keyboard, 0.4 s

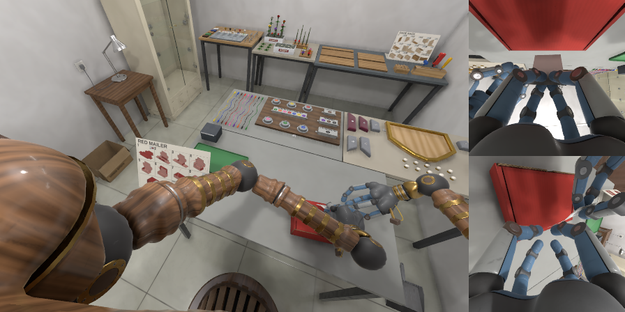R 512 772 357, -64 77 9, -36 -40 84, 29, tips 0 -24 179, 24 0 179, 0 25 179, -24 0 179. L 416 739 326, 18 64 74, -79 54 -28, 7, tips 0 20 178, 16 2 177, 3 -7 180, -6 4 180. Base. Camera 931, 0 77 64, 100 0 0

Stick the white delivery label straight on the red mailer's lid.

L> d1 f26 w5 x7 middle 0 0 -1
